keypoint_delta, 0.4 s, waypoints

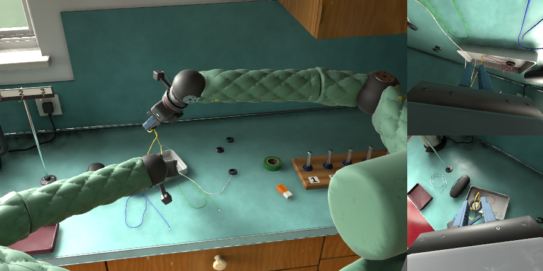R -165 647 1030, -58 74 35, 51 -1 86, 28. L -138 807 1003, 6 63 78, -99 13 -3, 15. Camera 889, -1 56 83, 100 2 0

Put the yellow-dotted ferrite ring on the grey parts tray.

R500500499514499524486499477 L500509510501500499501500499
